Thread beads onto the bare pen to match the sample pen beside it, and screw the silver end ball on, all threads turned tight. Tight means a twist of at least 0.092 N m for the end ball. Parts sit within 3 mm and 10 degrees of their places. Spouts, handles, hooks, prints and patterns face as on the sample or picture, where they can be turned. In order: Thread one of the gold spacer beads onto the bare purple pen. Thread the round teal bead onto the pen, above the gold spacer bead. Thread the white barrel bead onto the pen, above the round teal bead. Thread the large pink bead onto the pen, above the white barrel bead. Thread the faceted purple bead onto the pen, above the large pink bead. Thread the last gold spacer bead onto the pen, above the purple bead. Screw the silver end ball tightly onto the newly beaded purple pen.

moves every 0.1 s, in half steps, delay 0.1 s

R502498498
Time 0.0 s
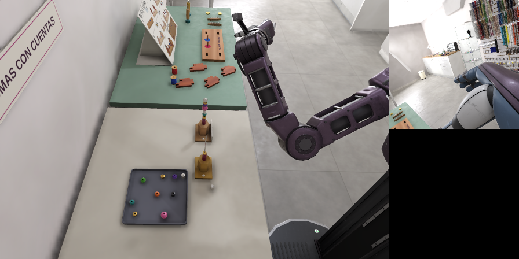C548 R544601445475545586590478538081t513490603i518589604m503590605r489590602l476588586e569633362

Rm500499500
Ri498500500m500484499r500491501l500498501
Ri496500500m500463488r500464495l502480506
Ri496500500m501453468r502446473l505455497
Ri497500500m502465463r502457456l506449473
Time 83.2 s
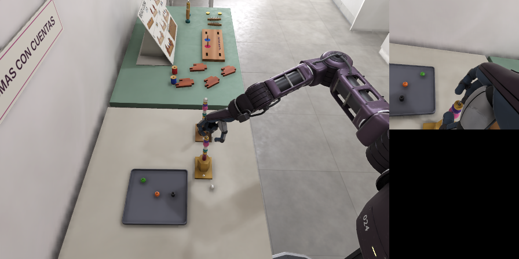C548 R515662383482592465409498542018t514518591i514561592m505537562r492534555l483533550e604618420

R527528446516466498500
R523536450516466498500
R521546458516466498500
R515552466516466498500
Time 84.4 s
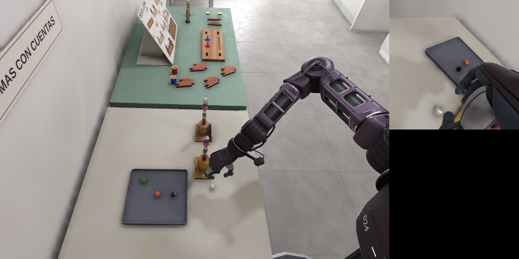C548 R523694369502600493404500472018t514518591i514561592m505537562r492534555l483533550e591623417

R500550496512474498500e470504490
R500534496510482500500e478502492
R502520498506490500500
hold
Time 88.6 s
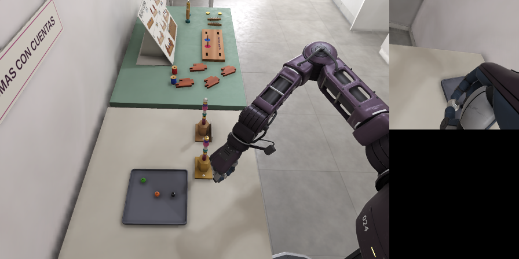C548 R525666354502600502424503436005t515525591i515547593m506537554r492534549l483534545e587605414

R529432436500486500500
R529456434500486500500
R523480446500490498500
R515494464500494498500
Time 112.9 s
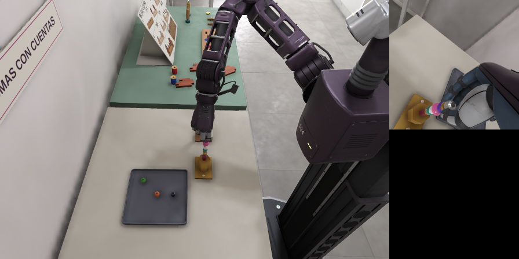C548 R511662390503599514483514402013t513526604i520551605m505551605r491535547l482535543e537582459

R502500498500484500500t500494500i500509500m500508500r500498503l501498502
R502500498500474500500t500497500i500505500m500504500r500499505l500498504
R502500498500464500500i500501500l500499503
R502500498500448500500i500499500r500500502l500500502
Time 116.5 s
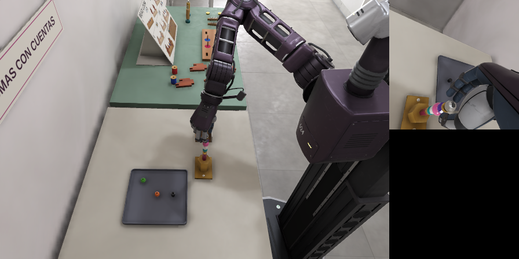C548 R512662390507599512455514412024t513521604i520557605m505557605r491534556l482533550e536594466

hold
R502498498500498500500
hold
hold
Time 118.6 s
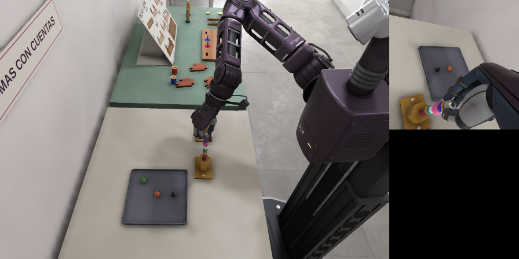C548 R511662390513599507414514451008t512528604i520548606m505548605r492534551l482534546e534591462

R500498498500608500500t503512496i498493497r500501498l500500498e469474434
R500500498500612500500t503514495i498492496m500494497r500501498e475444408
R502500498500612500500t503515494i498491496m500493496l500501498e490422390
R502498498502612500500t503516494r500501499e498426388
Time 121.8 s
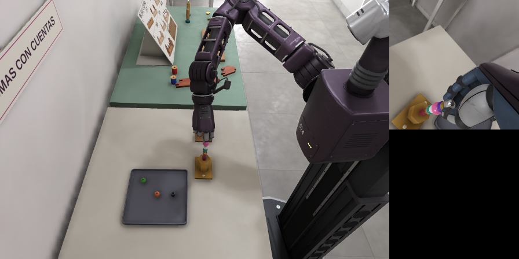C548 R511662390500599514500514401007t513528604i521548605m506548605r492536547l482535543e535589462

R502498498500536500500
hold
hold
hold
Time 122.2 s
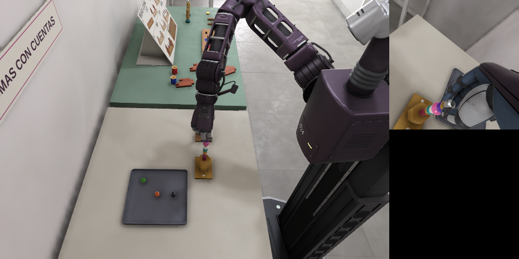C548 R511662390502599514484514402007t513528604i521548605m506548605r492536547l482535543e537586461

Rt502508498i498495498m499497499
Rt499500500i500499500m500499500
Rt500498500i500502500m500502500
Rt500496500i500504500m501504500
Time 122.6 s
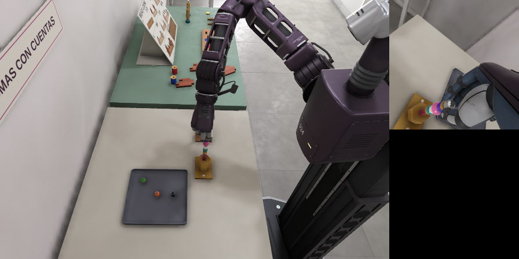C548 R511662390502599514484514402010t513526604i521549606m505549605r492536547l482535543e537586461

R502500498500494500500t500494500i500509500m500508500r500500501l500500501
R502500498500484500500t500494500i499509499m500509500r500497503l500498504
R502500498500474500500t500498500i499505500m500505500r500498505l500499503
R500498498500464500500r500499503l501498503
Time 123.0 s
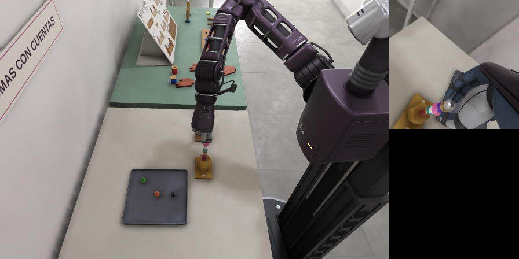C548 R512662390501599514494514401025t513521604i520558605m506558605r492534550l482534545e536588462

R502500498500448500500r500500502l501499504
R502500498500434500500r500501503
R502500498500414500500
R502500498500396502500r500500503
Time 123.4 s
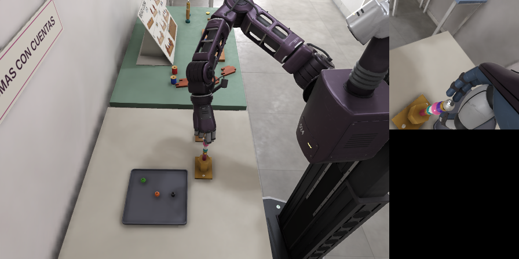C548 R511662390495599513537514408024t513522604i520558606m506558605r492535553l482532549e531596461

R502500498500386502500l500500501
R502500498500386500500e463506441
R504500500500384500500e471470426
R504500500500384500500e481444414
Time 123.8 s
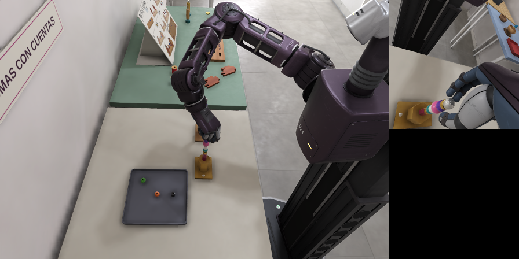C548 R511662390487599505591514461024t513522604i520558606m506558605r492534555l482532550e524597450

R502498498500384502500e491432408
R500498498500386502500e499434408
R500498500500386502500e509438414
R502500500502386502500e513448424
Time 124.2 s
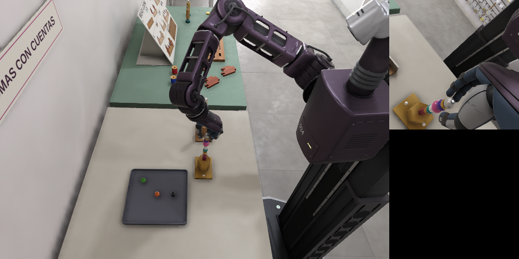C548 R511662390487599494591515538024t513522604i520558606m506558605r492534555l482532550e523584432

R502498500502386500500e519452434
R502498500500384500500e521458450
R500498498500384500500
R500500498500386500500
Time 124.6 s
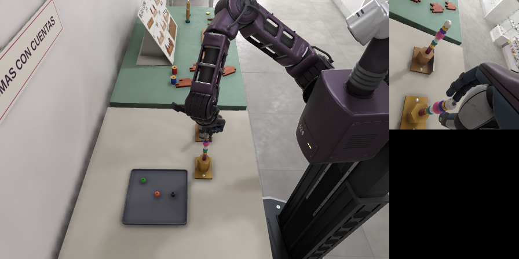C548 R511662390495599486536514592024t513522604i520558606m506558605r492534555l482532550e527576422

R500500498500386500500e512484506
R500500498500386500500e522472506
R502498496500386500500e528466510
R502498496500388500500
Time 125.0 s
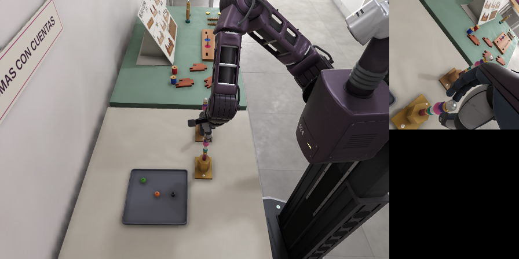C548 R511662390506599487459514590024t513522604i520558606m506558605r492534555l482532550e531572423

R502498498500386500500
R500500498500386500500e505512576
R500500498500386500500e498538600
R500500496498386500500e496564620
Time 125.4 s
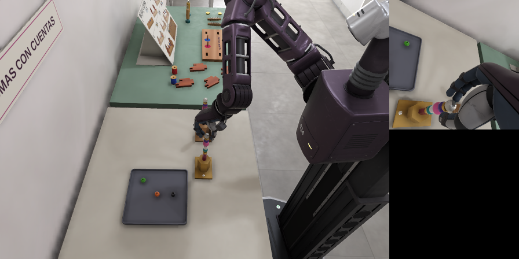C548 R512662390514599496407515535024t513522604i520558606m506558605r492534555l482532550e532574437

R500500496498386500500e502580626
R500500498500386502500e512578612
R502500498500386502500
R502498498500388502500e523554572
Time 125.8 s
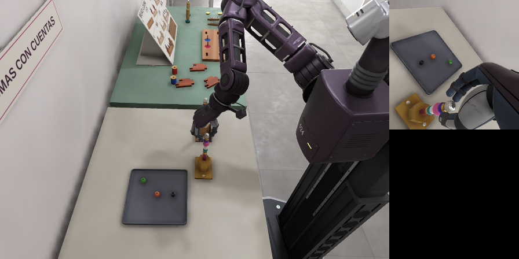C548 R511662390513599506410515458024t513522604i520558606m506558605r492534555l482532550e534588459

R502498496500402500500
R502500498500418500500
R500500498500438502500
R502500498500454502500
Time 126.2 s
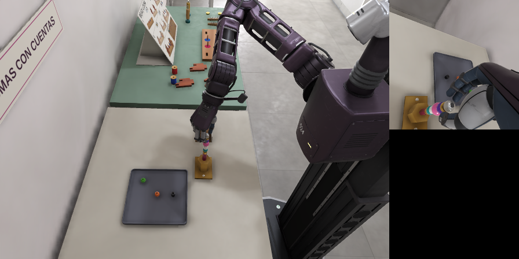C548 R511662390507599512448514416024t513522604i520558606m506558605r492534555l482532550e536594466

R502498498500474500500
hold
R500500498500498500500
hold
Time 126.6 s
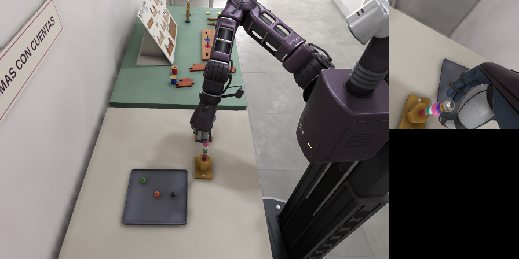C548 R511662390506599513459514410024t513522604i520558606m506558605r492534555l482532550e536595466

hold
R504500498t500504500i500494500m499495500
R504500500
Ri500494499m500495500
R502500500t500503500i500494499m500495500
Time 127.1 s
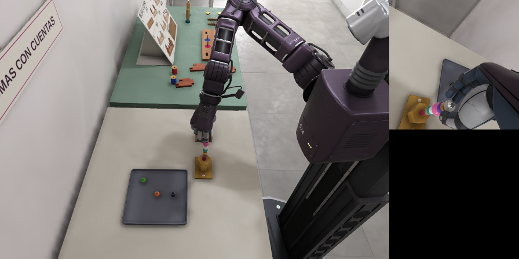C548 R512662390506599513459514410016t513525604i520553606m505553605r492534555l482532550e536595467

Rt500503500i500495500m500495500
Rt500503500m500495500
Rt499500500i499500500m500499500
Rt500509497i499497498m500497498r500500499l500501499
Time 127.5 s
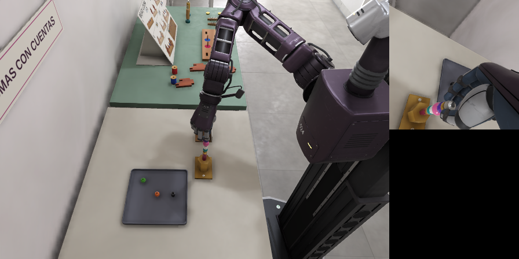C548 R512662390506599513459514410010t513526604i519549605m505550605r492534555l482533550e536595467

Rt501517494i499493497m499493496r500500497l501500498
Rt502521492i499490496m499490495
R500498496i498490496l501500498
Ri498490496m500489495r500500498l500500498
Rr500500498l500500498
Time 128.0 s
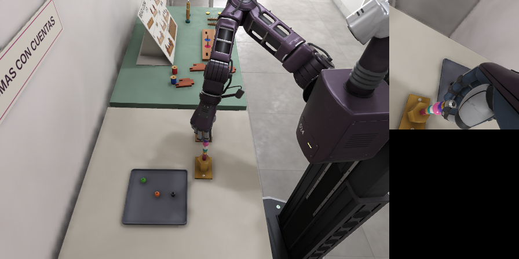C548 R512662390506599513459514410007t513529604i520548605m504549605r492534552l483533547e536595467

Rr499500498l500500498
Rr499500498l500500498
hold
Rt502519492r500501498l500501498
hold
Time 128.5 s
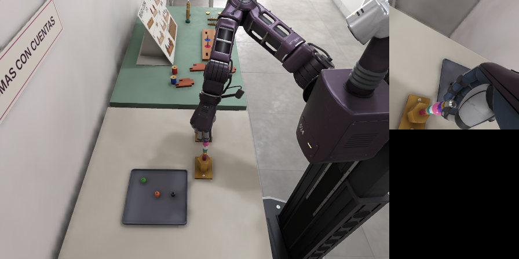C548 R512662390506599513459514410007t513529604i520548605m505549605r491534549l482533545e536595467

hold
R502498498
Rr500501499l500501499
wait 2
R502498498502504500500
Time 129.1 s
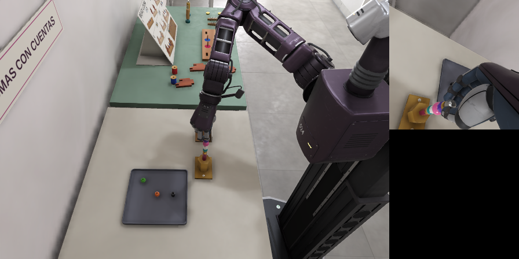C548 R512662390506599513459514410007t513529604i520548605m505549605r492536547l482535543e536595467

R502498498502512500500
R502498498500522500500
R502500496500530500500
R502500498500540500500e500486492
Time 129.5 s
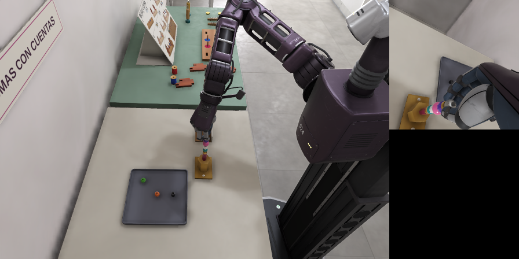C548 R512662390507599512449514415007t513529604i521548605m505549605r492536547l482535543e536594466

R500500498500550500500
R502498498500560500500
R502498498500568500500
R500500498500572500500
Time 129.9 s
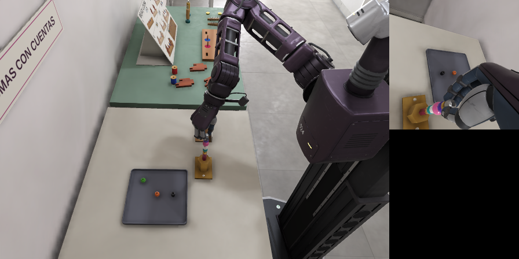C548 R512662390511599509423514438007t513529604i521548605m505549605r492536547l482535543e535591463

R500500498500574500500e481482462
R502500498500574500500
R502498498502572500500
R502498498500572500500e483472444
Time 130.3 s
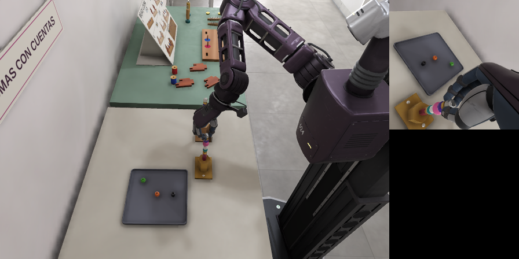C548 R512662390514599502402514483007t513529604i521548605m505549605r492536547l482535543e530588455

R502500498500574500500e491450430
R502498500500572500500e499442424
R502498500500572500500e505444422
R502498500500572500500e509450422
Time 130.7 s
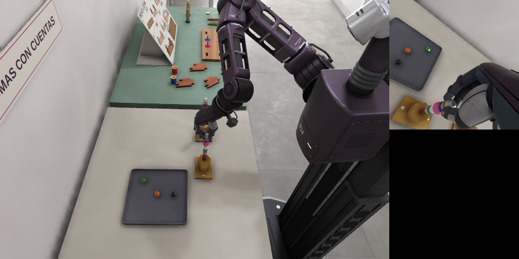C548 R512662390514599495406514532007t513529604i521548605m505549605r492536547l482535543e530578440

R502498500500574500500e507462428
R502498498500572500500e503478440
R502500498500572500500e505478442
R502500498500572500500
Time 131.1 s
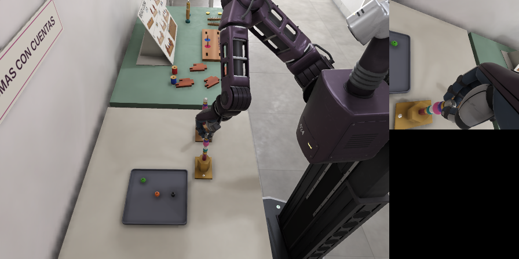C548 R512662390510599489434515574007t513529604i521548605m505549605r492536547l482535543e531572427

R502498498500572500500e499496460
R502500498500572498500
R502498500500572498500
R504500498500570500500t501518493i497490496m500489494
